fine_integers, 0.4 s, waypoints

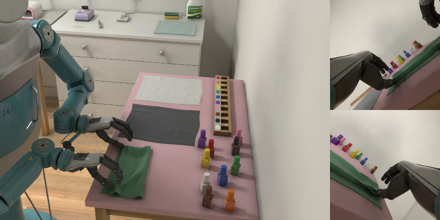R 501 -62 800, 71 0 -70, 70 0 71, 29, tips 15 25 125, 21 69 125, 4 69 126. L 455 143 796, 76 11 -64, -64 -9 -77, 30, tips 15 -24 124, 21 -69 126, 4 -69 125. Base. Camera 866 -872 1560, -22 83 -51, 96 27 3
50135,-6223,79967,17570,17590,7346,2933,1512,2462,12465,2118,6912,12540,426,6879,12556,45541,14317,79632,-18041,15554,-7258,2974,1510,-2432,12414,2109,-6911,12571,399,-6902,12533,0,0,0

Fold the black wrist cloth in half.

49880,-6270,80321,17571,17587,7346,2928,1506,2475,12469,2093,6942,12526,423,6870,12559,45374,14310,79983,-18042,15550,-7259,2979,1471,-2419,12407,2093,-6995,12568,399,-6963,12535,0,0,0
